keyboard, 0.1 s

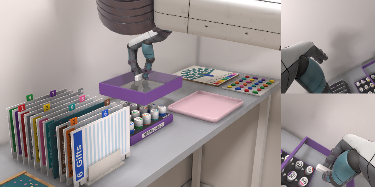R 2 379 1307, -1 100 1, -79 -1 62, 9, tips 21 40 153, 30 69 155, 6 71 154. L -91 -1 1069, 0 100 0, 82 0 -57, 119, tips 22 14 152, 30 -130 154, 6 -130 154. Camera 1325, 0 33 94, 100 0 0

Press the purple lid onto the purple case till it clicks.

R> a7 f1 s23 x9
